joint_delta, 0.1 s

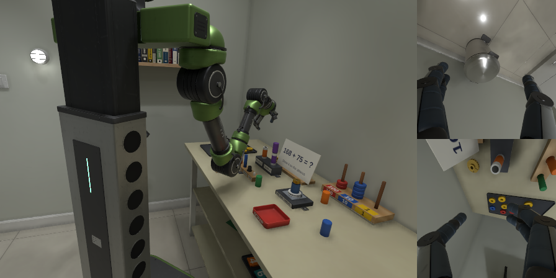R joints 8 24 123 -9 -81 -144, 656 -286 1023, 55 16 -82, -70 64 -33, 72, tips 0 -45 145, 12 44 147, -12 44 147. L joints 32 29 52 -46 -109 -47, 442 584 643, -15 26 -96, -95 23 21, 126, tips 0 75 145, 12 -74 147, -12 -74 147. Torso joints 506. Base. Camera -537 -591 1292, 84 46 -30, 49 -87 5

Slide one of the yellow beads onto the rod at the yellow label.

R441498453511508495501t500500500i500501500m500501500
